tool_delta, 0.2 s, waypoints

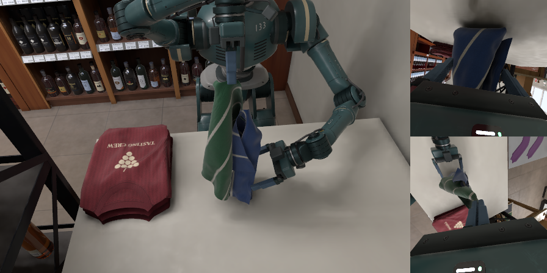R 34 422 566, 1 91 -42, 5 -42 -91, 2. L 101 777 563, -88 47 -4, 4 -1 -100, 110. Base. Camera 1678, -4 73 68, 100 6 0

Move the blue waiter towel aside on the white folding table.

R500500500500500500498 L493501520500500500500 B500500500
